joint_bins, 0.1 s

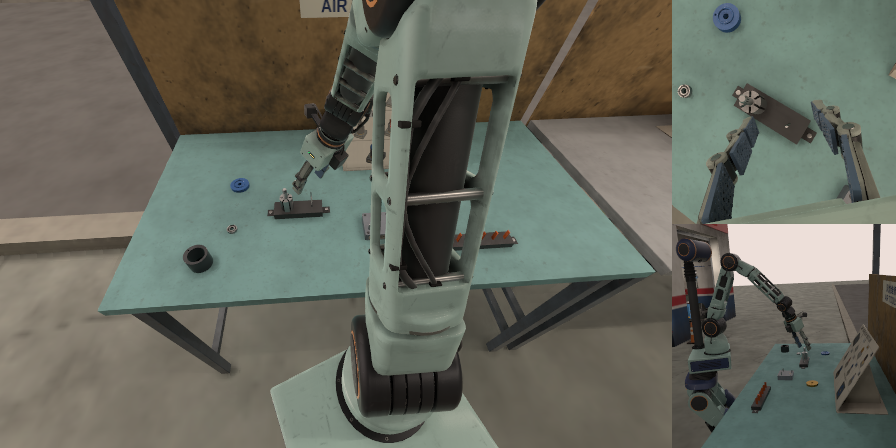R joints 21 16 4 120 34 29 111, 518 -74 124, 39 17 -90, 40 -92 0, 71. Torso joints 344. Camera -12 102 624, 57 -27 -78, -43 -90 0

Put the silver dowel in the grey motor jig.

130 131 130 131 133 123 122 58 128
